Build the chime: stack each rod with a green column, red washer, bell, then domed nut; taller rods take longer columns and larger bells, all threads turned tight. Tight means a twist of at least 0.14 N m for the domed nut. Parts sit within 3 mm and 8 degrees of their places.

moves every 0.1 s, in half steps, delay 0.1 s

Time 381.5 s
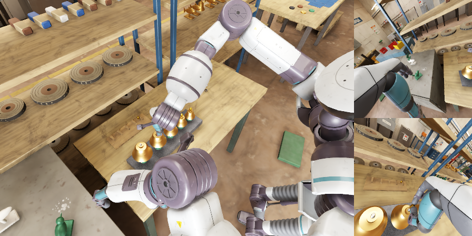C551 R484706402500600499480501598000t524543633i527570636m509555579e557601451 L477642297500600500599500490119t521514652i530370654m506370654e541647202

hold
R500502500
hold
hold
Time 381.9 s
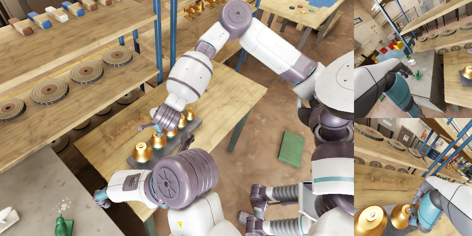C551 R484706402500600500479500598000t524543633i527570636m509555579e557601451 L478642297500600500599500490119t521514652i530370654m506370654e541647202

hold
R500498500
hold
Rt501508497i502490494m500501499
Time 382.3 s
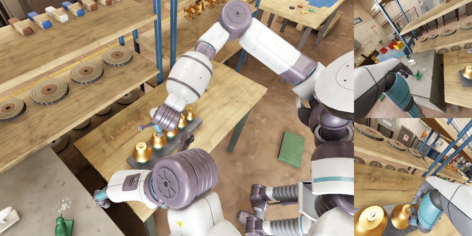C551 R484706402501600500479500598000t524543633i527570636m509555579e557601451 L477642297500600500599500490119t521514652i530370654m506370654e541647202

hold
R500504500
R500508498
R500510498t501507497i502493496
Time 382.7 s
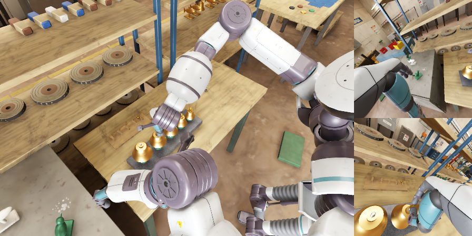C551 R484707402501600500479500598000t524542634i527569635m509556579e557601451 L477642297500600500599500490119t521514652i530370654m506370654e541647202

R500510498t500504498i501495497
R500510500i501496498
R500510500
R500500500
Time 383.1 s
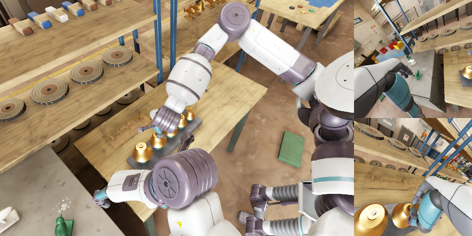C551 R484709401500600500479500598000t524542634i528569635m509556579e556603450 L477642297500600500599500490119t521514652i530370654m506370654e541647202

Rt501506498i501495498
hold
Ri501494497
Rt501506497
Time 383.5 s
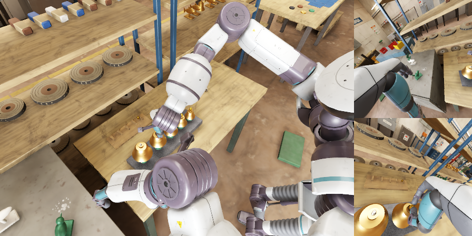C551 R484709401501600500479500598000t524542634i528569635m509556579e556603451 L477642297500600500599500490119t521514652i530370654m506370654e541647202

hold
hold
hold
R500498500
hold
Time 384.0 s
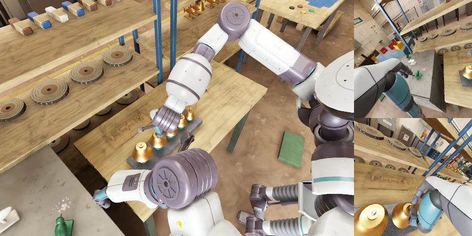C551 R484709401501600500479500598000t524542634i528568635m509556579e556603451 L477642297500600500599500490119t521514652i530370654m506370654e541647202

hold
R500498500
hold
hold
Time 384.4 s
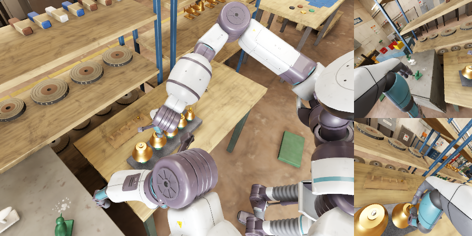C551 R484708401501600500479500598000t524542634i528568635m509556579e556602451 L477642297500600500599500490119t521514652i530370654m506370654e541647202

hold
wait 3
R500498500
R500494500
R500492500
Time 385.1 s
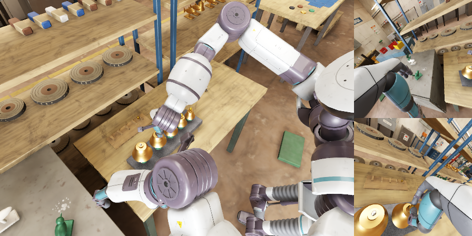C551 R484708401501600500479500598000t524542634i528568635m509556579e556602451 L477642297500600500599500490119t521514652i530370654m506370654e541647202

R500494502
R502500502t501507497i500495498
R500506502
R500510500
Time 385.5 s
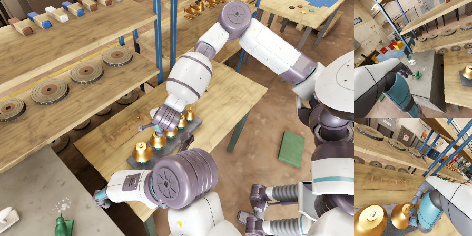C551 R484707402500600500479500598000t524542634i528569635m509556579e557602451 L477642297500600500599500490119t521514652i530370654m506370654e541647202

R500512500
R500510500
hold
R500500500t501508497i501493496
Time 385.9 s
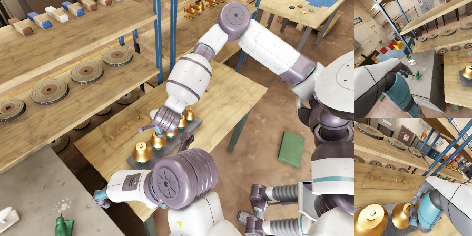C551 R484709402500600500479500598000t524542634i527569636m509556579e556603451 L478642297500600500599500490119t521514652i530370654m506370654e541647202

Rt501508496
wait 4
R500500500500504500500
R498500498500512500500
R498500498500526500500
R499500496500544502500
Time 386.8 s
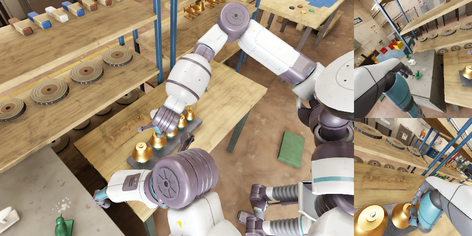C551 R484709402500600500483500599000t524542634i527569636m509556579e556603450 L477642297500600500599500490119t521514652i530370654m506370654e541647202

R499500496500562500500t502509496i502491495
R497500495500584500500t502510495
R497502495500598500500e469538464
R495502495500604500500i502490494
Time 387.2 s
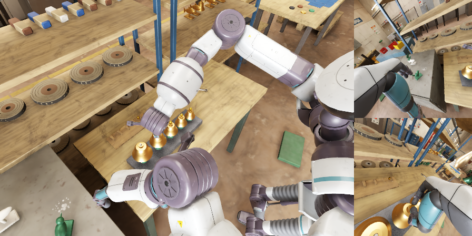C551 R484709401499600499527501596000t524543634i527569636m509556579e551608445 L478642297500600500599500490119t521514652i530370654m506370654e541647202

R495502497500606498500
R495502497500608498500e485540493
R494502499500606498500
R494502499498606500500
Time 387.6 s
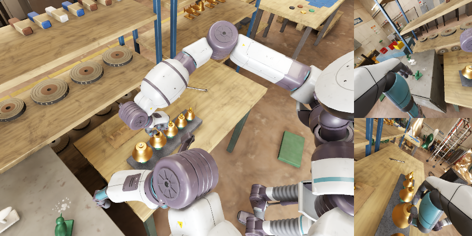C551 R484709400499600500586501551000t524543633i527570636m509556579e547617441 L478642297500600500599500490119t521514652i530370654m506370654e541647202

R494502501498606500500e510528539
R493502503498606500500
R495502503498606500500e529506562
R495502505498606500500
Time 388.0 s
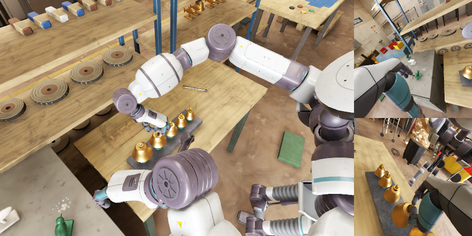C551 R483709399499600501597501477000t524543633i528570636m509556579e548622448 L477642297500600500599500490119t521514652i530370654m506370654e541646202

R495502505498606500500
R497502505498608502500e563482586
R499502506498608502500
R499500506496606501500
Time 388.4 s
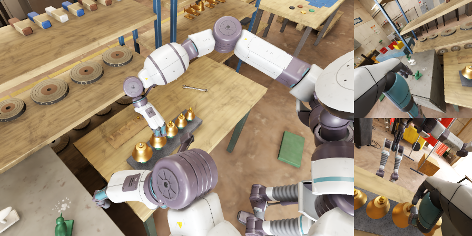C551 R482709400500600502553501415000t524543633i528570636m509556579e558620463 L477642297500600500599500490119t521514652i530370654m506370654e541647202

R501500506496606501500e572446561
R501500506498608502500
R503500505498604502500
R503500505499586504500e544414496
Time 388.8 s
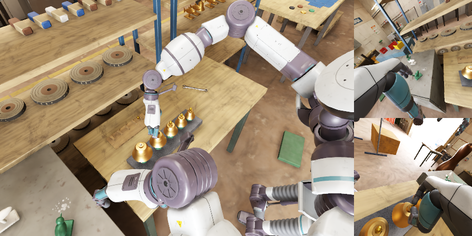C551 R481709401501600501479501402000t524542633i528569636m509556579e571608474 L477642297500600500599500490119t521514652i530370654m506370654e541646202

R503500503499564504500
R504500501498536502500
hold
hold
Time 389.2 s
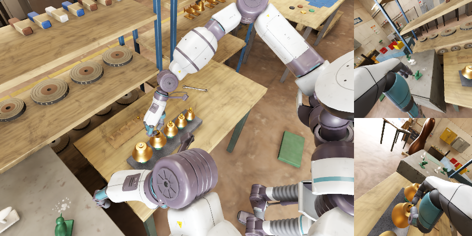C551 R481709402500600500436499423000t524543633i528569636m509556579e577593470 L477642297500600500599500490119t521514652i530370654m506370654e541647202

hold
Rt502507497i501493496
R504502499502498500500t500502499i500498499
R504502499500494500500t500499500i500501500
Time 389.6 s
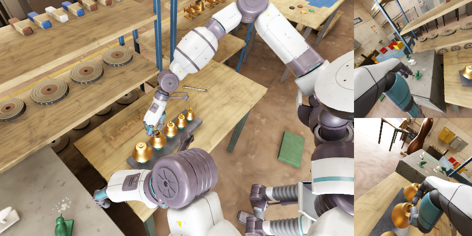C551 R481709402499600499436499424000t524543633i527570636m509556579e577592470 L477642297500600500599500490119t521514652i530370654m506370654e541647202

R504502499500488500500
R504504499500470500500t500499500i500501500
R504504499500448500500t500498500i500501500
R500504502500422500500t500496500i499504500
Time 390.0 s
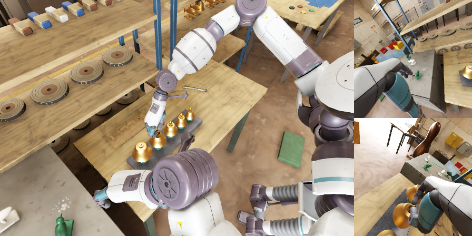C551 R482709401499600500449500414002t523541633i527571636m509556579e577597473 L478642297500600500599500490119t521514652i530370654m506370654e541647202

R498502502500402500500t501493500i499510499m500499505
R498502500498392498500i499511499m500500507
R498500498500390498500t500497500i499506499m500500507
R501500496500390498500t500501500i500501500m500500507e423542425
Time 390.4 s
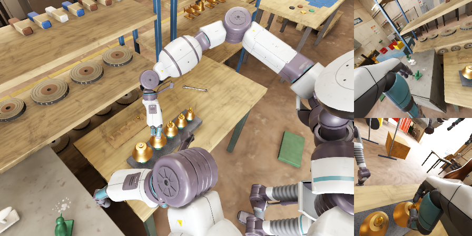C551 R482710401499600499517500401013t524535633i526581635m509556584e569618475 L477642297500600500599500490119t521514652i530370654m506370654e541647202

R501500496502390498500m500499506
R501502496502388498500m500499506
R500500498503388497500
R500500498505390497500e448496410
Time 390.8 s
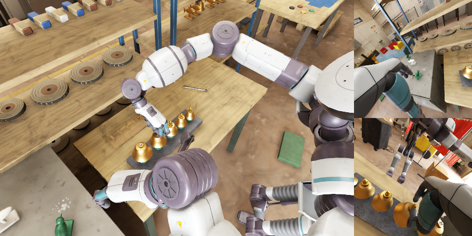C551 R482710400498600498583500444011t524536633i526581635m509555592e555625460 L477642297500600500599500490119t521514652i530370654m506370654e541647202

R500500498504390499500
R502498498504390501500
R502500498504390501500e485474458
R502500500504390501500
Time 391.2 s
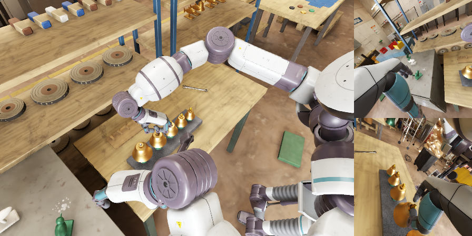C551 R483710400500600498598501520011t524536633i526581635m509555593e547624447 L477642297500600500599500490119t521514652i530370654m506370654e541647202

R502498500504390501500e504458484
R502500502503390503500
R500498502503390503500e520452513
R500498502502390502500
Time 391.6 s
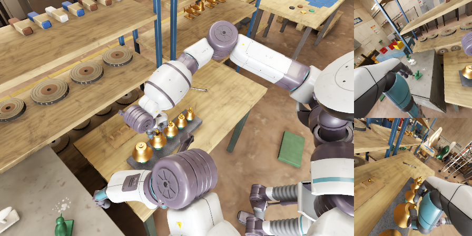C551 R483710401500600498554501584011t524536633i526581635m509555593e548617444 L477642297500600500599500490119t521514652i530370654m506370654e541647202

R500498500502390502500e535452537
R502500502500390502500
R500498500500390502500e551462563
R500498502500390502500
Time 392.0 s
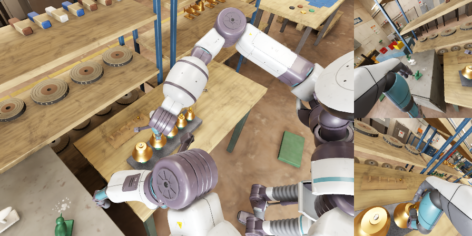C551 R483710401501600499477501597011t524536633i526581635m509555593e554608451 L477642297500600500599500490119t521514652i530370654m506370654e541647202

R500498500498390502500
R502500502498390502500e574494592
R502500502497392503500
R500498500495408503500
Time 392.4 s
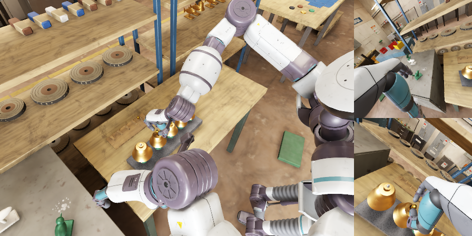C551 R483710401501600501415501552011t524536633i526581635m509555593e567605467 L477642297500600500599500490119t521514652i530370654m506370654e541646202

R500500500496430501500e549508554
R500498500498460502500
hold
R500500498
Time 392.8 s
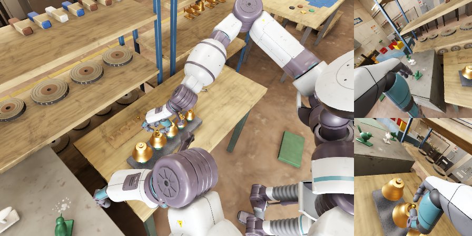C551 R483710401500600501401500512011t524536633i526581635m509555593e576605477 L477642297500600500599500490119t521514652i530370654m506370654e541646202

hold
Ri500498500
Rt500503500i500495500
R498500500498502500500
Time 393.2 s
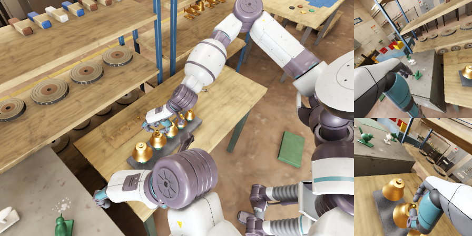C551 R483710401500600500401500512010t524537633i526580635m509555593e577606478 L477642297500600500599500490119t521514652i530370654m506370654e541646202

Rt500503500i500495500
R498502500500502500500t500503500i500495500
R500502500500504500500i501495500
R500500500500506500500t500503500i501495500
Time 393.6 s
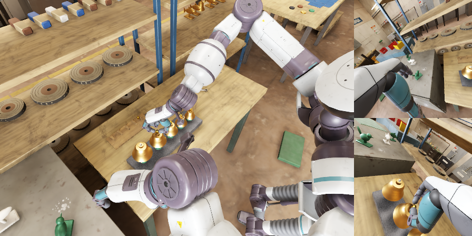C551 R482710401500600499401500514003t524540633i527573635m509555593e577606478 L477642297500600500599500490119t521514652i530370654m506370654e541646202

R500498500500512500500t500499500i501495500
R500500498500522500500t500500499i500499500
R500502498502540500500t500503498i500497498m500500499
R502502500502560500500t501507497i501494496m500499496e461490454
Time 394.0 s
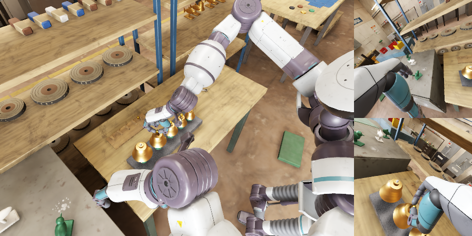C551 R482710401500600499403501526001t524541633i527570636m509555593e575606477 L477642297500600500599500490119t521514652i530370654m506370654e541646202

R502502500500582500500t501509497i501492495
R502500500500600498500t501508497m500500496e434498420
R502500500502606498500t501509497i502490495m500500496
R502502498504608499500m500500496e433512413
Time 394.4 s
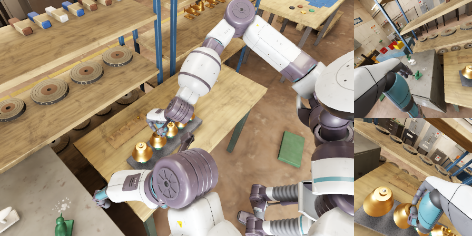C551 R483710401500600498437502578000t524542633i527570636m509554588e565605466 L478642297500600500599500490119t521514652i530370654m506370654e541647202

R502504498503608497500m500500496
R502504498503608497500m500500496
R502504498503608497500e454536440
R500504498502608498500m500500496
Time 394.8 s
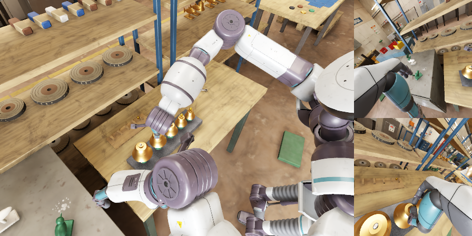C551 R483710401499600498510502599000t525543633i527570636m509554583e554610451 L477642297500600500599500490119t521514652i530370654m506370654e541647202

R500504498502606498500
R500504498500606498500e475546476
R500504498500608498500m500502498
R501504496500608498500
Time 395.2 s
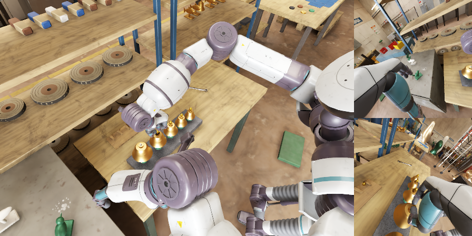C551 R483710401499600500577501564000t525543633i527570636m509554580e547618444 L477642297500600500599500490119t521514652i530370654m506370654e541646202

R498504498498608498500e500532516
R498504498498608500500
R498504498498608500500
R498504498498606500500
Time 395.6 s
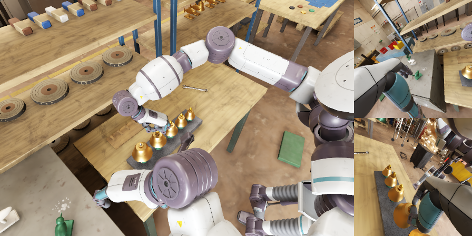C551 R483710400499600501600501490000t525543633i527570636m509556578e547624447 L478642297500600500599500490119t521514652i530370654m506370654e541647202

R497504497498606500500e540508570
R496504499498608500500
R496504499496608499500e561486583
R496504499496608501500
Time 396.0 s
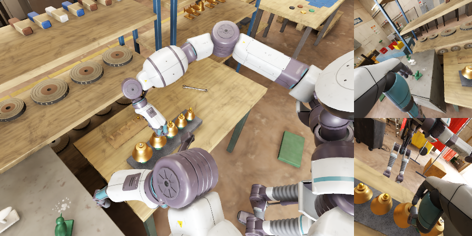C551 R483710400500600502564501423000t525542633i527570636m509556578e555626461 L478642297500600500599500490119t521514652i530370654m506370654e541647202

R496504501498608502500
R496504501498608502500
R498504502498608502500e568428544
R498504502497606503500
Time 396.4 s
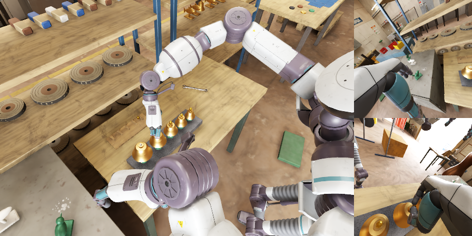C551 R482710401501600501491501400001t525542633i527570636m509556578e569618475 L478642297500600500599500490119t521514652i530370654m506370654e541647202

R498504502497590503500
R498504500498568502500
R498504500498538502500
R498504500500514502500
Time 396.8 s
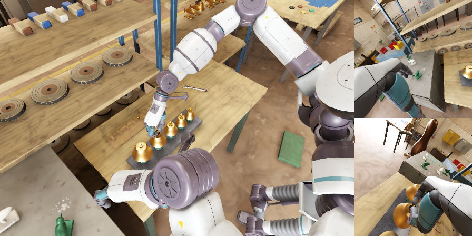C551 R482709401500600500437500422001t524542633i527569636m509556578e577597473 L478642297500600500599500490119t521514652i530370654m506370654e541646202

R500504502
hold
Rt500507497i501493496
Rt500502499i500498499
R500504502500496500500t500499500i500501500
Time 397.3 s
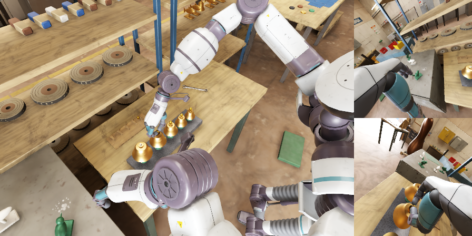C551 R482709401500600499435499424001t524542633i527569636m509556578e577594472 L478642297500600500599500490119t521514652i530370654m506370654e541646202

R500504502500494500500
R500504502500490500500t500498500i500501500
R500502502500470500500i500502500
R500502502500446500500t500496500i500504500
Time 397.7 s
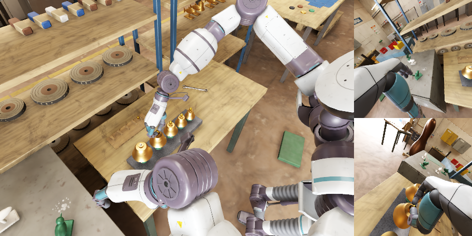C551 R482710401500600500441499420003t524540633i527571636m509556578e577596473 L477642297500600500599500490119t521514652i530370654m506370654e541646202

R500502502500420500500t500494500i499509499m500499504
R498502502500402500500i499508500m500498509
R498502500500392500500t500498501m500498509
R499502496500390498500t500501500m500499509e425558440
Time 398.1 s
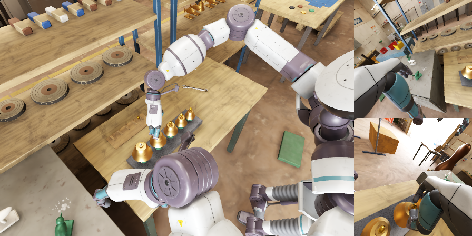C551 R482710401499600500497500400012t524535633i526579635m509554585e572616478 L478642297500600500599500490119t521514652i530370654m506370654e541646202

R501500496500388498500t500502500m500500506
R501500496500388498500t500501500
R500500498502390498500
R500500498505390497500m500500501e441502407
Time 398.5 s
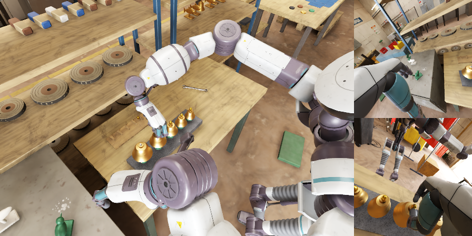C551 R482710400498600498570500428011t524536633i526580636m509554592e558627465 L477642297500600500599500490119t521514652i530370654m506370654e541647202

R500500498504390499500
R500498498504390499500
R502500498504390499500e471482438
R500498498504390501500
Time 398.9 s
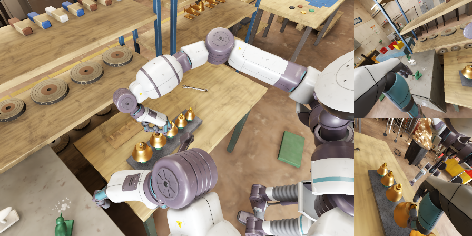C551 R483711400499600498600501500011t524536633i526580636m509554593e548628450 L477642297500600500599500490119t521514652i530370654m506370654e541647202

R500500500504390501500e492462470
R502500500504388501500
R502498500504388501500
R502498502503390503500e521454517
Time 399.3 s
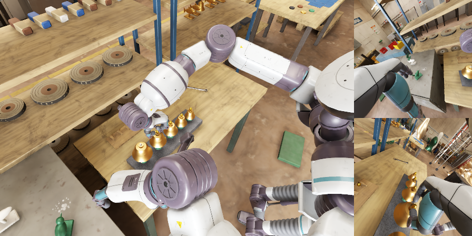C551 R483711400500600498569501572011t524536633i526580636m509554593e547621444 L477642297500600500599500490119t521514652i530370654m506370654e541647202

R500498502502390502500
R500498502502390502500e534454538
R500496502500390502500
R502498502500390502500e551462563
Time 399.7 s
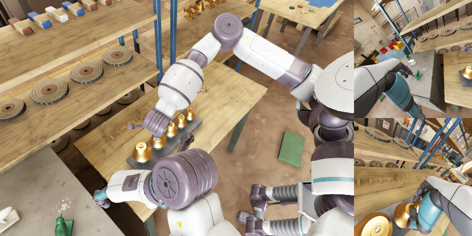C551 R483710401500600499497501600011t524536633i526580636m509554593e552612449 L477642297500600500599500490119t521514652i530370654m506370654e541647202

R502500500500390502500
R500498500498388502500
R500500502498388502500e574494590
R500498502497392503500
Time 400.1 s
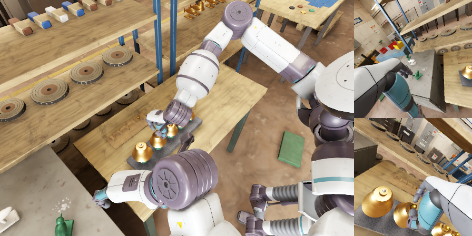C551 R483711401502600500426501567011t524536633i526580636m509554593e563607464 L477642297500600500599500490119t521514652i530370654m506370654e541647202

R500498500497410503500
R500498500496430501500e549510554
R500500500496460501500
hold
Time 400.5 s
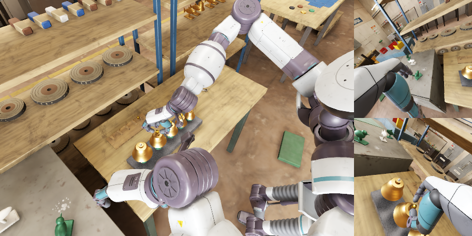C551 R483710401501600500401501514011t524536633i526580636m509554593e575608477 L478642297500600500599500490119t521514652i530370654m506370654e541647202

hold
hold
Rt500501500i500498500
Rt500504500i500495500
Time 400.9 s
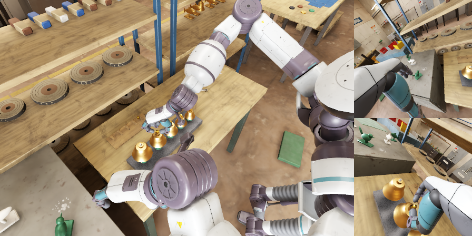C551 R483710401500600499401500512010t524536633i526580636m509554593e577608479 L477642297500600500599500490119t521514652i530370654m506370654e541647202

R498500500500502500500i500495500
R498500500t500504500i501495500
R498500500500502500500t500503500i501495500
R500500500500504500500i501495500
